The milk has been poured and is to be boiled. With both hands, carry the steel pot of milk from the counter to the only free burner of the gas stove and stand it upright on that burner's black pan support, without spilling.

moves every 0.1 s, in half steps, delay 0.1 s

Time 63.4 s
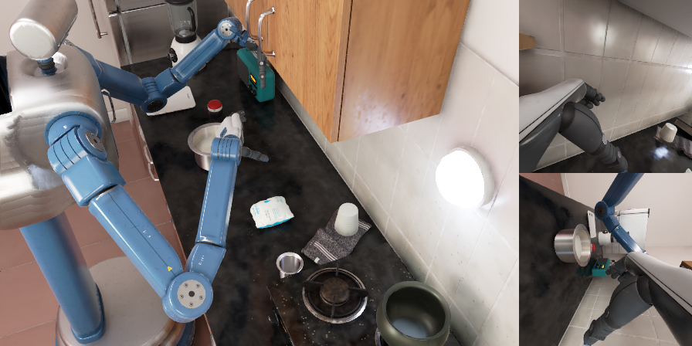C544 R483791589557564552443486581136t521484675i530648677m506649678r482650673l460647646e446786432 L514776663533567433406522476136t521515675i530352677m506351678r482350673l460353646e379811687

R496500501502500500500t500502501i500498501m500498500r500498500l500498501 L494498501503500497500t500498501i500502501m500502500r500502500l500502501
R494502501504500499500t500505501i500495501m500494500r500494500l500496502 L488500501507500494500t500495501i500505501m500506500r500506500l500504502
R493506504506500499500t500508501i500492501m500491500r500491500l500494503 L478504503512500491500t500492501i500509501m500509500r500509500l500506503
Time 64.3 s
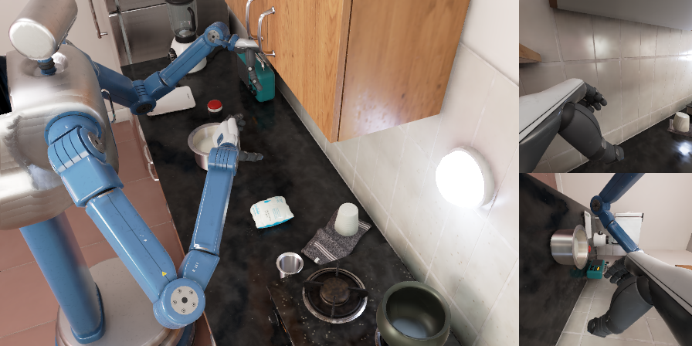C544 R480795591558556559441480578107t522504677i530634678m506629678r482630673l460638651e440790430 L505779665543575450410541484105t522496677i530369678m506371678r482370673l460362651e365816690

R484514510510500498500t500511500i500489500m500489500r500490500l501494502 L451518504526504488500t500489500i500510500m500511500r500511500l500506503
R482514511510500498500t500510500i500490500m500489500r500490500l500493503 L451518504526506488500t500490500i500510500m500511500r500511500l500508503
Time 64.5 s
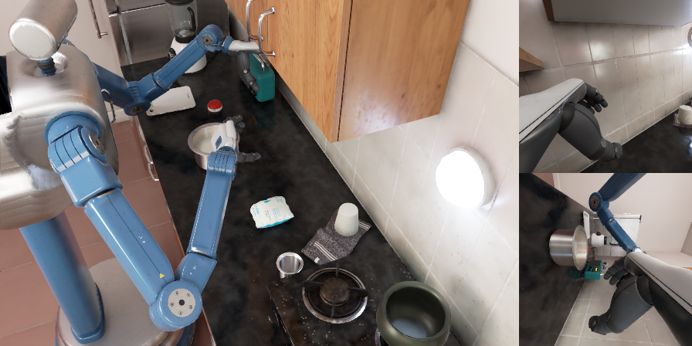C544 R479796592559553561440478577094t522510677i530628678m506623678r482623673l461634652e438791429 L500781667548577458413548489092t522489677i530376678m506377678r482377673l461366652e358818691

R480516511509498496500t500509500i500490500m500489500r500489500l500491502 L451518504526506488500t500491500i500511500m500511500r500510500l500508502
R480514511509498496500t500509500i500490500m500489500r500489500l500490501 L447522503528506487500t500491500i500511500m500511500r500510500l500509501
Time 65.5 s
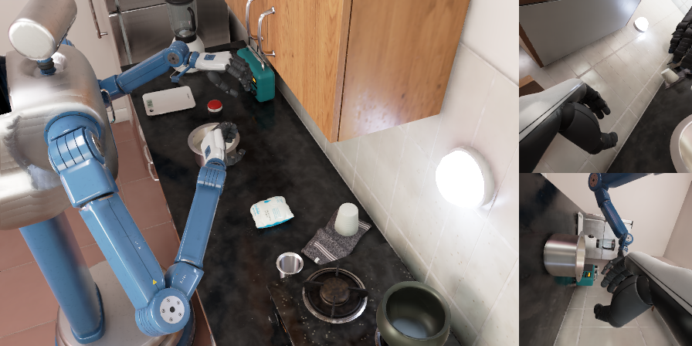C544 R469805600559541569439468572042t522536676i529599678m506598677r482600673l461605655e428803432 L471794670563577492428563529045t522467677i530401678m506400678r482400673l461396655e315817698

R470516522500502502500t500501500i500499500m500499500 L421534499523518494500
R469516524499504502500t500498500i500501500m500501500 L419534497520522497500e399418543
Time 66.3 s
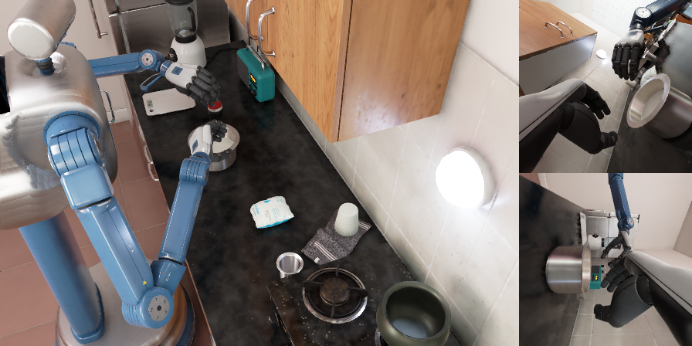C544 R458812610561550561446469579044t521534676i529599678m506599678r482600673l461603655e412825451 L439807667567574489449556565044t522466677i530401678m506401678r482400673l461397655e278795705

R492500510485508508500 L476502485491524506500
R495500505489504507500 L487500489493518506500
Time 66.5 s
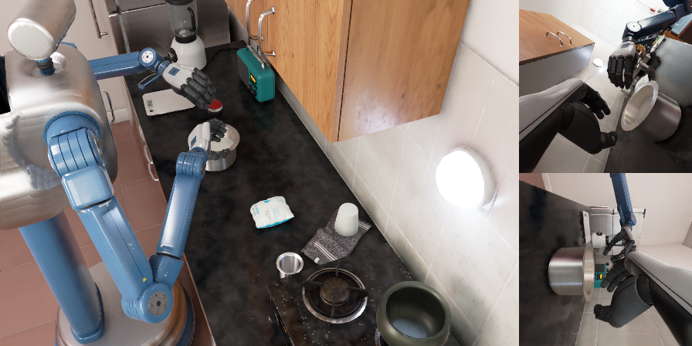C544 R457813612562556556450473582044t521534676i529599678m506599678r482600673l461603655e410829458 L435808665565573480456558569044t522466677i530401678m506401678r482400673l461397655e278797702

R497500503493502504500 L493498489495512503500
L497496495497506503500
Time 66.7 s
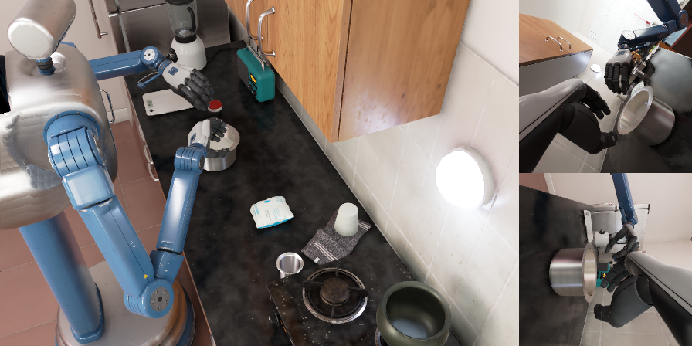C544 R456813613561560552452475584044t521534676i529599678m506599678r482600673l461603655e410831463 L433808664562574474460559570044t522466677i530401678m506401678r482400673l461397655e279798703

L497496497
hold
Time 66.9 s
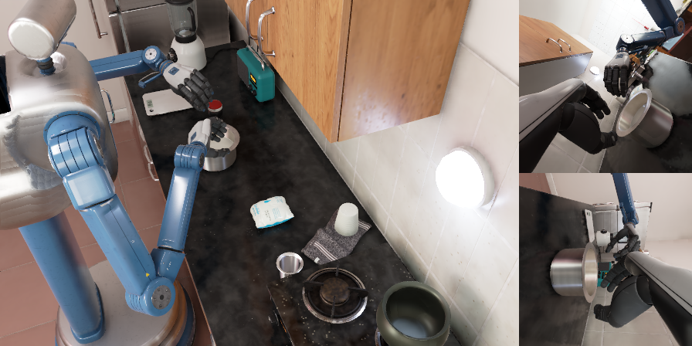C544 R456814613561561551453477585044t521534676i529599678m506599678r482600673l461603655e411831464 L433808663561574471461559571044t522466677i530401678m506401678r482400673l461397655e280798703

hold
R500498498
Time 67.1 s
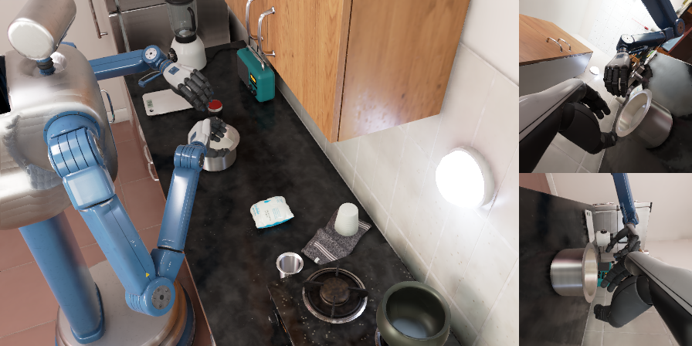C544 R456813613561561551453476585044t521534676i529599678m506599678r482600673l461603655e411831464 L433808663560574471461559570044t522466677i530401678m506401678r482400673l461397655e280798703

hold
L499498496
R501498496 L499496494
hold
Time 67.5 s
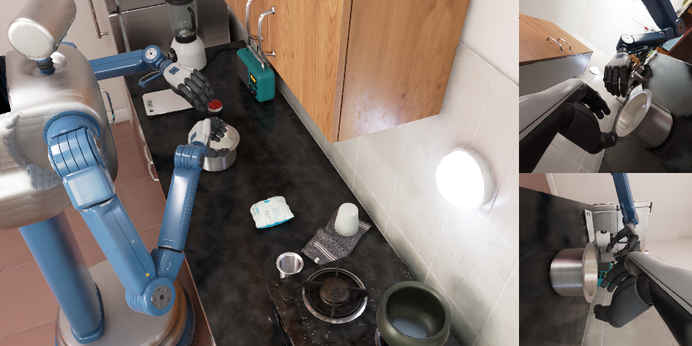C544 R456813613561561551453476585044t521534676i529599678m506599678r482600673l461603655e411831464 L433808663560574471461559570044t522466677i530401678m506401678r482400673l461397655e280798703

hold
hold
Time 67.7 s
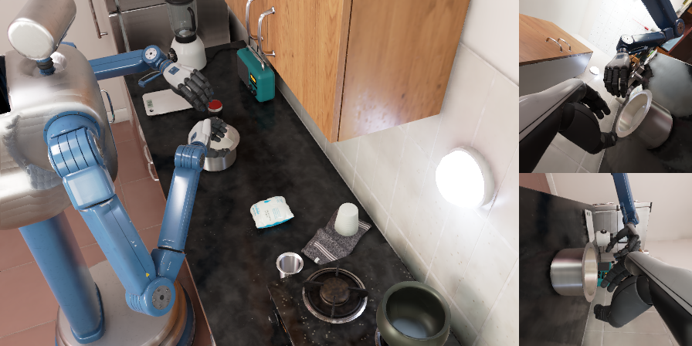C544 R456813613561561551453476585044t521534676i529599678m506599678r482600673l461603655e411831464 L433808663560574471461559570044t522466677i530401678m506401678r482400673l461397655e280798703

R496504499 L497508495e500502498
R494510499e496502499 L496520493e496506493
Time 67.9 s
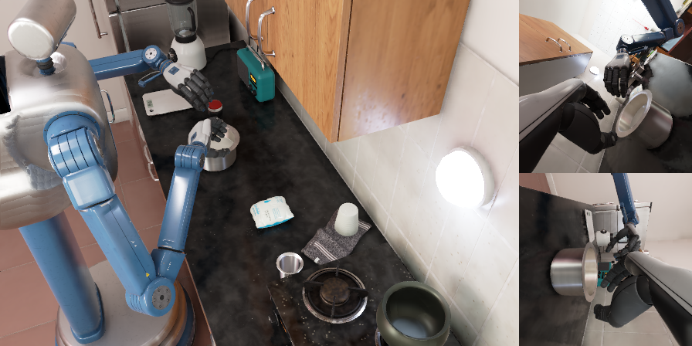C544 R456814613561561551453476585044t521534676i529599678m506599678r482600673l461603655e411831464 L433808663560574471461559570044t522466677i530401678m506401678r482400673l461397655e280798703

R492522502e489504498 L497536486e496516484
R491532506e485504497 L500548482e499522480
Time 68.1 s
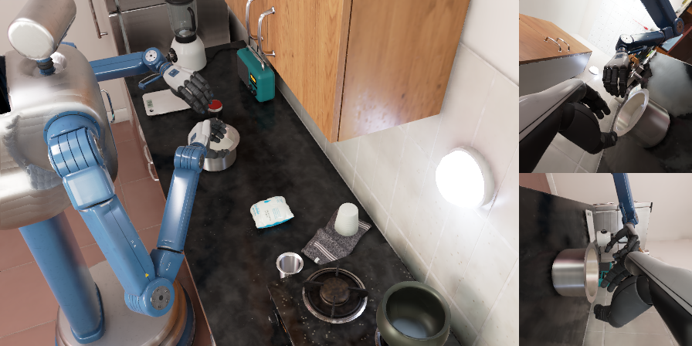C544 R456815613561561551453476585044t521534676i529599678m506599678r482600673l461603655e410832464 L432811662560574471461559570044t522466677i530401678m506401678r482400673l461397655e280798703

R496538509e485506499 L505554478e505526478
R501538512e488504503 L509552479500500500500e512526481
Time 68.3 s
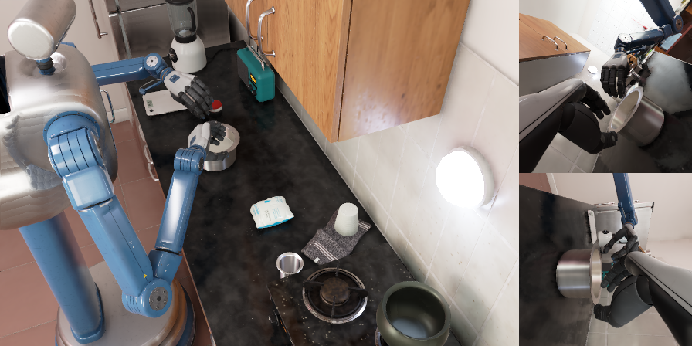C544 R455819614561561551453476585044t521534676i529599678m506599678r482600673l461603655e408832463 L433817660560574471461560570044t522466677i530401678m506401678r482400673l461397655e279801700

R505538511e493504504 L512540481
R506528509e497502505 L513528485
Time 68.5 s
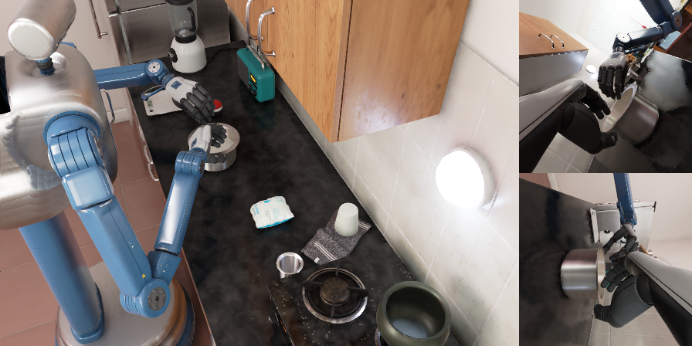C544 R456824616561561551453477585044t521534676i529599678m506599678r482600673l461603655e407833464 L434823658560574470461560570044t522466677i530401678m506401678r482400673l461397655e280804698

R506522507e501502504 L511520487
R505516505e503500503 L507514488
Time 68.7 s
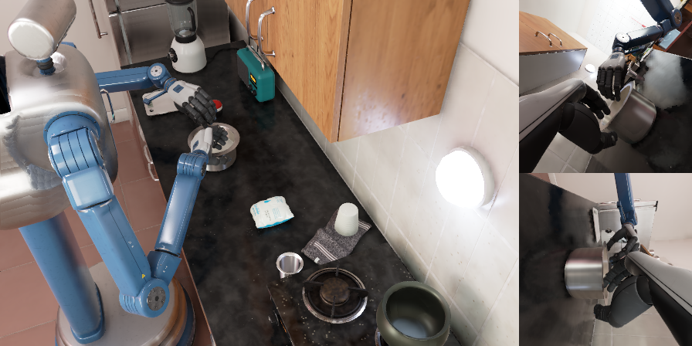C544 R457827617561561551453476585044t521534676i529599678m506599678r482600673l461603655e406833464 L436826657560574471461560570044t522466677i530401678m506401678r482400673l461397655e281805697

R502508501e503500503 L502508493
R500500500e502500501
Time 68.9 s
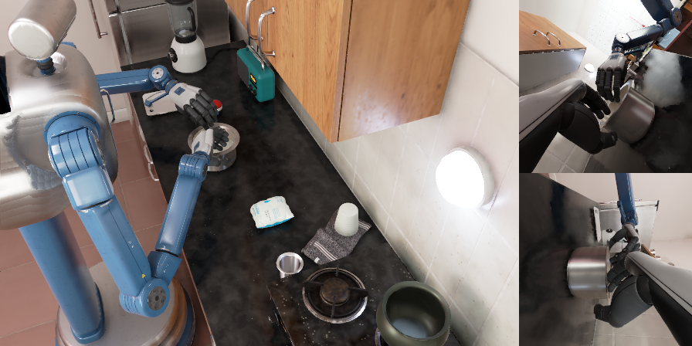C544 R457829618561561551453477585044t521534676i529599678m506599678r482600673l461603655e406833464 L436827656560574471461560570044t522466677i530401678m506401678r482400673l461397655e282807696

Re502500501 L500498498
Rt500501500i500499500m500499500r500498500l500499500 Lt500499500i500503500m500502500r500502500l500501500
Rt500504500i500495500m500496500r500495500l500495500 Lt500495500i500506500m500505500r500505500l500505500
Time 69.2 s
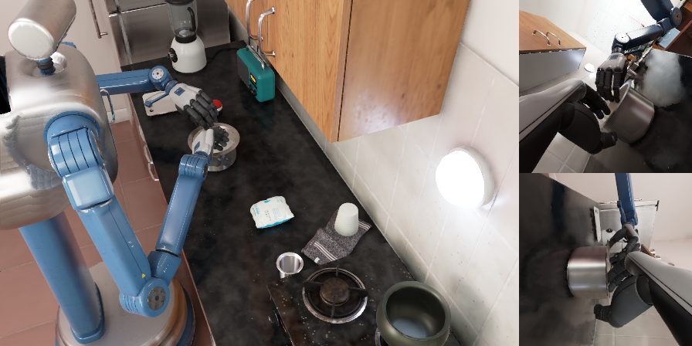C544 R457829618561561551453476585044t521534676i529599678m506599678r482600673l461603655e406833464 L436828656560574471461560570044t522466677i530401678m506401678r482400673l461397655e283807696

Li500506500m500505500
Rt500503500i500495500m500496500r500495500l500495500 Lt500495500i500506500m500505500r500505500l500505500
